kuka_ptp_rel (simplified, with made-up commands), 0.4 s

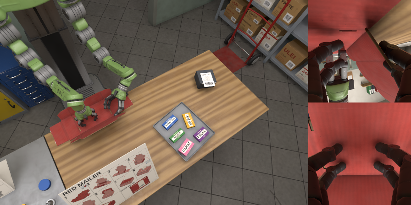R joints -16 34 40 34 51 -136 -24, 629 -33 868, 3 0 -100, -3 100 0, 53, tips 18 -35 147, 18 34 146, -18 33 147, -18 -33 146. L joints 12 18 32 61 90 -111 -130, 657 118 900, 35 -76 -55, 93 33 14, 57, tips 19 39 147, 18 -35 147, -18 -35 147, -18 52 146. Torso joints 622. Base. Camera 1222 30 2009, -37 28 -88, 54 84 4

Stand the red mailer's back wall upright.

R: PTP_REL {A1 0.03, A2 0.21, A3 -0.22, A4 -0.10, A5 -0.07, A6 0.13, A7 -0.11}
R: GRIP(54.4)
R: SET_thumb({thumb_x 0.8, thumb_y 1.6, thumb_z -0.4})
R: SET_index({index_x 0.0, index_y -1.4, index_z 0.6})
L: PTP_REL {A1 -0.28, A2 -0.79, A3 -0.65, A4 0.43, A5 -0.69, A6 1.12, A7 -1.21}
L: GRIP(39.4)
L: SET_thumb({thumb_x 0.2, thumb_y -2.0, thumb_z -0.5})
L: SET_index({index_x 0.0, index_y 2.5, index_z -0.5})
L: SET_middle({middle_x 0.0, middle_y 2.5, middle_z -0.5})
L: SET_ring({ring_x 0.0, ring_y -2.0, ring_z -0.4})
